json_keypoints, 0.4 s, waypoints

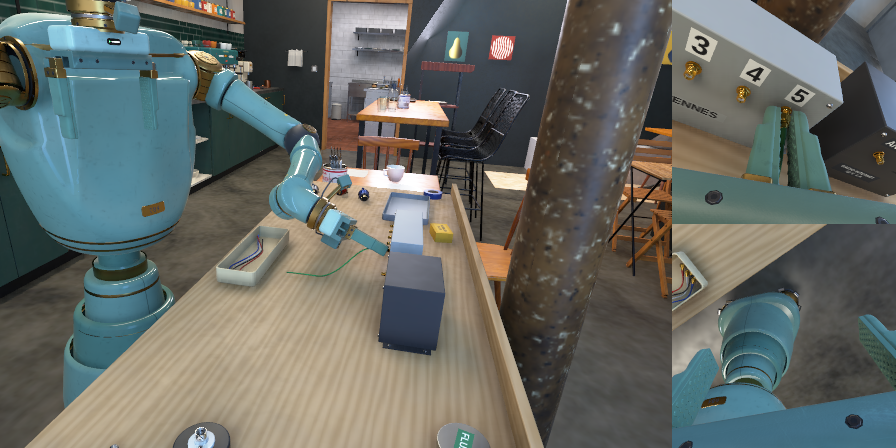R 385 -223 1161, 0 0 -100, 0 -100 0, 110. L 659 127 922, 92 18 -36, 30 -89 34, 8. Base. Camera 947 -591 1255, -45 82 -35, 87 50 5
{"right": {"points": [384.2, -223.2, 1281.4, 384.6, -158.2, 1161.4, 384.6, -288.2, 1161.4]}, "left": {"points": [548.4, 105.9, 964.3, 662.7, 114.8, 926.2, 654.4, 139.5, 916.9]}, "base": [0.0, 0.0, 0.000]}

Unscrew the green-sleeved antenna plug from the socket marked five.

{"right": {"points": [384.7, -223.5, 1281.2, 385.0, -158.6, 1161.2, 385.0, -288.6, 1161.2]}, "left": {"points": [540.8, 129.7, 944.0, 660.7, 122.1, 932.0, 656.3, 134.7, 909.3]}, "base": [0.1, -0.1, 0.000]}
